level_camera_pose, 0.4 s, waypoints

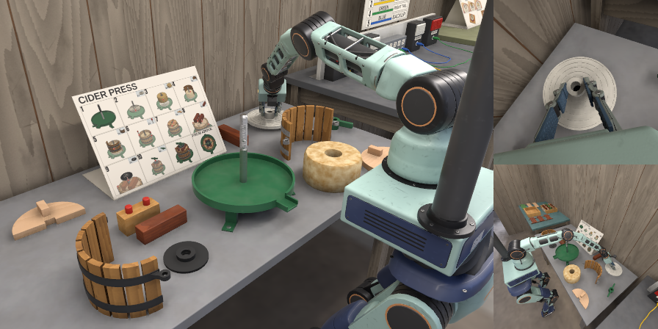R 93 623 1525, 0 77 64, 100 0 -1, 38. Base. Camera 671, 0 49 87, 100 -1 0
R523656631500577564600500499038 B500500500

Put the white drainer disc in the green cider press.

R520624613503577564600500495000
